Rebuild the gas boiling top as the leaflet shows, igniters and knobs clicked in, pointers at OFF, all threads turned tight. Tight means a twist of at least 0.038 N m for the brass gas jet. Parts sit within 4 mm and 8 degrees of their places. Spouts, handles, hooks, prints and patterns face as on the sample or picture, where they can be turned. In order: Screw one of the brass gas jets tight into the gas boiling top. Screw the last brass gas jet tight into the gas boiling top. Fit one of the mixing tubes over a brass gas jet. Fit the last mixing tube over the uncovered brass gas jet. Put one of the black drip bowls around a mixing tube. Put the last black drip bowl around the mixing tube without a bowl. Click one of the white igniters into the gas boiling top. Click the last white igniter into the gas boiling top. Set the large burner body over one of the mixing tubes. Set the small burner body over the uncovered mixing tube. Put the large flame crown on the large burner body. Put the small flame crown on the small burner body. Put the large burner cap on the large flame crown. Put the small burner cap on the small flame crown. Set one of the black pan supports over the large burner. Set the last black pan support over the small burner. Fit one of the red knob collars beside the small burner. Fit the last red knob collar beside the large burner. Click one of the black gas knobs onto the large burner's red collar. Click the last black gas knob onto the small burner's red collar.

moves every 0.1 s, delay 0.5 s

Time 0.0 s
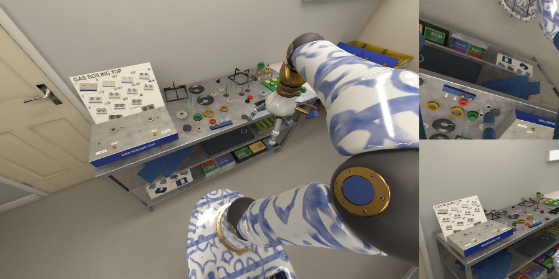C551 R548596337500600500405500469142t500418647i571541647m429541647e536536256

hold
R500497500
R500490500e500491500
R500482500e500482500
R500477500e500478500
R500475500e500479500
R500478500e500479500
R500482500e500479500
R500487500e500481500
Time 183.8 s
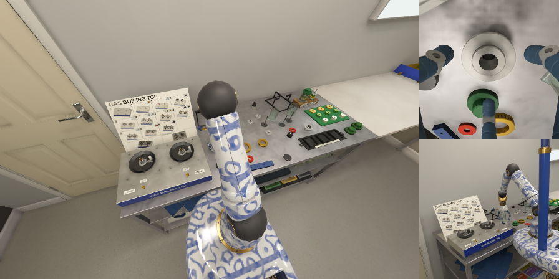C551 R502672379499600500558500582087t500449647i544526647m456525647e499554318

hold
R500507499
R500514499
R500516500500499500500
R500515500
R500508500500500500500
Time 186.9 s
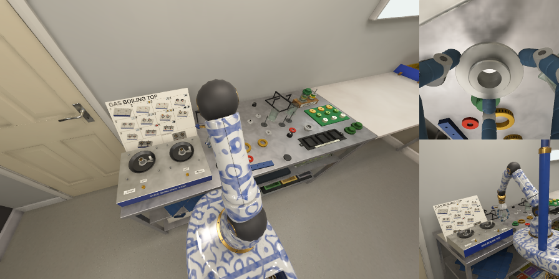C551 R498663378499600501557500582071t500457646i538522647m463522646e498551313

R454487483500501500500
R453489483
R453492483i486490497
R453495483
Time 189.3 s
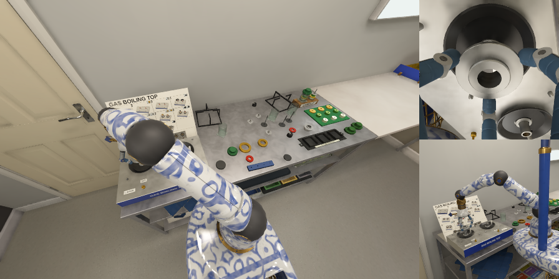C551 R404651342499600500559500581071t500457647i538522647m463522646e463562293

R500510500
R501506500
hold
hold
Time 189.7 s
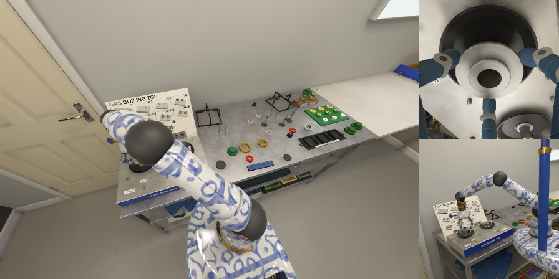C551 R404654343499600500559500581071t500457647i538522647m463522646e462563294

Rm513491497
R500500500t500509499i489493498m510493498
R500499500t500503500i496498500m503498500
Rt500499500i501500500m500501500
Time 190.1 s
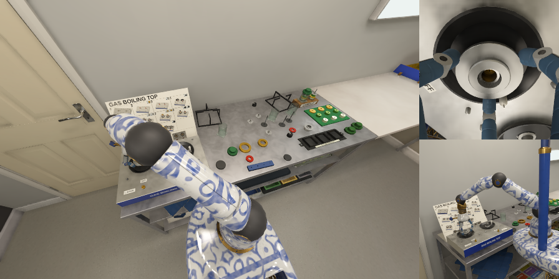C551 R404660343499600500559500581071t500457647i538522647m463522646e461565294

Rt500499500i501501500m499501500
Rt500498500i502501500m499501500
Rt500498500i502501500m498501500
R500498500t500495500i504502500m495503500
R501491500t500495500i504503500m495503500
R503483500m496502500
R516478504
R532477509
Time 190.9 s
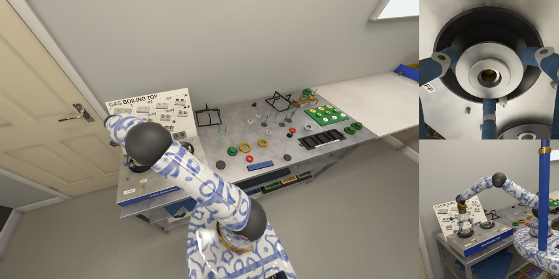C551 R404660343499600500559500581076t500454647i540523647m461523647e461565294

R544482512e524478497
R549490513e524480498
R551496514
R552498515
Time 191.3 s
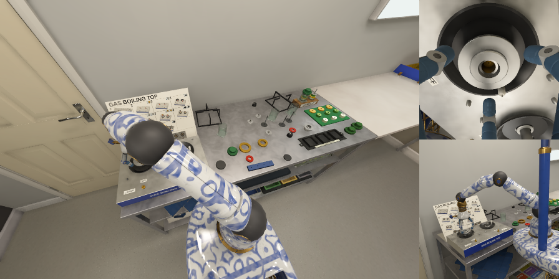C551 R405655343499600500559500581086t500449647i544526647m456525647e463563294

R553500515
R552502514
R552503515
R552504515
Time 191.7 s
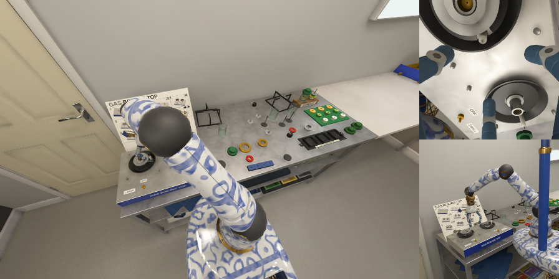C551 R425648349499600500559501581086t500449647i544526647m456526647e473553293

R552505514
R551505514
R551506515
R551507515
